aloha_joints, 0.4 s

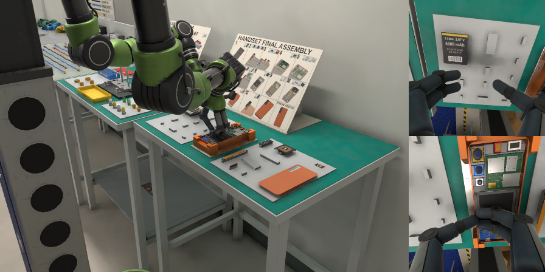R joints -27 2 86 37 -72 110, 432 30 29, 0 0 -100, 0 -100 0, 0, tips 0 -7 129, 12 7 131, -12 7 131. L joints 9 4 93 40 -100 87, 483 211 78, 0 0 -100, 0 -100 0, 51, tips 0 35 132, 12 -34 133, -12 -34 133. Torso joints 735. Base. Camera -229 -817 527, 54 73 -43, 80 -60 -2
[0.151, 0.063, 1.621, 0.704, -1.753, 1.527, 0.41, 0.000, 0.035, 0.132, 0.012, -0.034, 0.133, -0.012, -0.034, 0.133, -0.475, 0.042, 1.503, 0.645, -1.255, 1.927, 0.00, 0.000, -0.007, 0.129, 0.012, 0.007, 0.131, -0.012, 0.007, 0.131, 0.735, 0.000, 0.000, 0.000]

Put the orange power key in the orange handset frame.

[0.152, 0.063, 1.620, 0.704, -1.753, 1.526, 0.41, 0.000, 0.035, 0.131, 0.012, -0.034, 0.133, -0.012, -0.034, 0.133, -0.485, 0.049, 1.496, 0.643, -1.249, 1.936, 0.06, 0.000, -0.011, 0.129, 0.012, 0.013, 0.131, -0.012, 0.013, 0.130, 0.735, 0.000, 0.000, 0.000]
